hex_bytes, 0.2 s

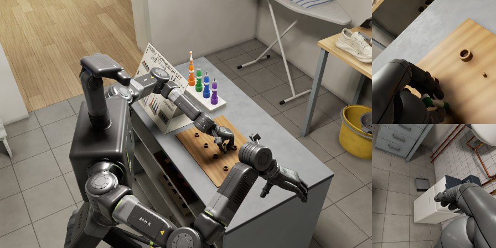R 271 1009 762, 0 100 0, 100 0 4, 96, tips 15 -12 123, 21 106 124, 4 106 125, -13 107 122, -28 104 102. L 147 1358 1291, 0 100 0, -91 0 -41, 8, tips 16 -33 124, 24 -58 125, 6 -55 125, -10 -40 66, -22 -39 60. Base. Camera 1398, -2 68 73, 100 3 0

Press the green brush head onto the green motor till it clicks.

8008008008008008000008008008008008008008008008008008008008008008008017FB7A7800800800EEE7F4827802801829802800800800800800800800800800800800800
